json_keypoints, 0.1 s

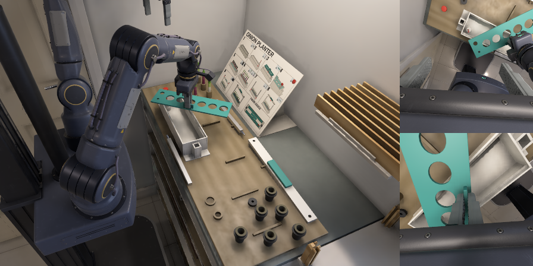R 442 100 160, 0 0 -100, -64 -77 0, 5. L 401 280 433, 0 0 -100, 32 -95 0, 110. Base. Camera 144 -745 854, 28 67 -69, 93 -38 0
{"right": {"points": [442.7, 99.5, 280.5, 450.3, 109.3, 160.5, 434.1, 90.0, 160.5]}, "left": {"points": [401.0, 280.3, 553.4, 421.7, 218.8, 433.3, 380.0, 341.9, 433.5]}, "base": [0.0, 0.0, 0.000]}

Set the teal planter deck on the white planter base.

{"right": {"points": [432.0, 106.6, 281.2, 439.1, 113.1, 161.1, 423.6, 100.0, 161.2]}, "left": {"points": [401.0, 279.9, 553.5, 421.8, 218.4, 433.4, 380.0, 341.5, 433.6]}, "base": [0.2, 0.2, 0.000]}
